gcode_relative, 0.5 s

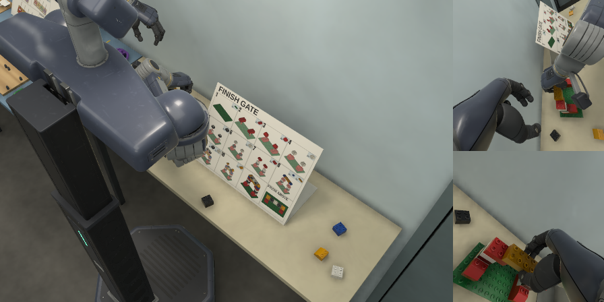R 410 186 118, 4 -11 -99, 100 3 4, 25, tips 14 26 124, 23 67 124, 6 67 125, -10 43 56, -22 42 50. L 404 319 312, 0 0 -100, -50 87 0, 42, tips 15 -18 125, 24 -75 125, 6 -75 125, -10 -41 66, -21 -39 59. Base. Camera -324 -727 1328, 44 41 -80, 68 -73 -1

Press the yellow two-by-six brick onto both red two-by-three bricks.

T1 G91 G1 X0.6 Y0.5 Z10.9 A0.0 B0.0 C0.0 S11.0
T2 G91 G1 X0.4 Y0.2 Z-0.2 A0.0 B0.0 C0.0 S42.2
